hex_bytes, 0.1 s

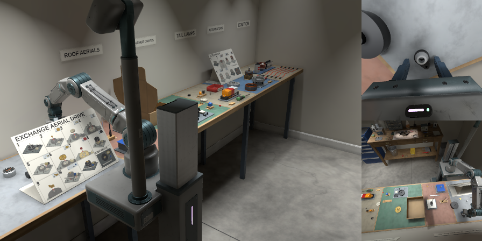R -697 747 1590, -1 100 1, -88 0 -48, 58. Base. Camera 1637, -1 38 93, 100 2 0

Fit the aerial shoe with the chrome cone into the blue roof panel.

7FB7FD821800800800791800800800
